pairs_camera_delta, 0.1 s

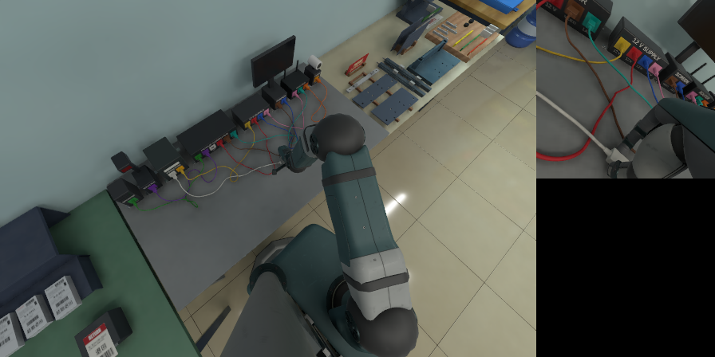R 69 -84 986, 0 36 93, -22 -91 35, 3, tips 15 33 124, 16 59 126, 7 44 68. Base. Head 48 69. Camera 903, 0 -36 -93

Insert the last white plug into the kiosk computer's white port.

position x=+1 y=-1 z=-3 rotation rx=-0.1 ry=+0.1 rz=+0.0 grip=-3 thumb thumb_x=+2 thumb_y=+18 thumb_z=-6 index index_x=+3 index_y=-17 index_z=-7 middle middle_x=+0 middle_y=+0 middle_z=-3 | base forward=+0 left=+0 turn_left=+0.0
